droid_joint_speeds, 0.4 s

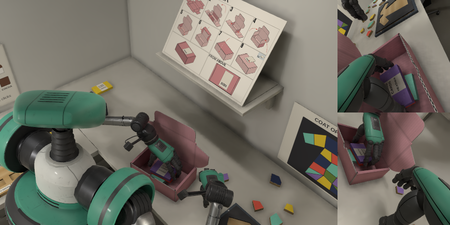R joints -28 44 45 142 82 -72 -21, 349 -290 931, 14 10 -98, 78 60 18, 78, tips 15 0 124, 21 93 125, 4 93 125, -13 94 121, -27 92 108. L joints 62 26 -68 108 69 -66 -16, 395 -81 845, 0 -1 -100, -6 100 -1, 96, tips 15 12 123, 21 -104 125, 4 -107 125, -13 -107 122, -28 -104 103. Torso joints 223. Base. Camera -324 -610 1972, 60 42 -68, 58 -82 0

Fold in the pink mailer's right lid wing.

[0.00, 0.00, 0.00, 0.00, 0.00, 0.00, 0.00, 0.18, 0.000, 0.000, 0.000, 0.000, 0.000, 0.000, 0.000, 0.000, 0.000, 0.000, 0.000, 0.000, 0.000, 0.000, 0.000, 0.08, -0.01, 0.07, 0.05, 0.07, -0.10, 0.06, 0.00, 0.000, 0.000, 0.000, 0.000, 0.000, 0.000, 0.000, 0.000, 0.000, 0.000, 0.000, 0.000, 0.000, 0.000, 0.000, 0.000, 0.000, 0.000, 0.000]
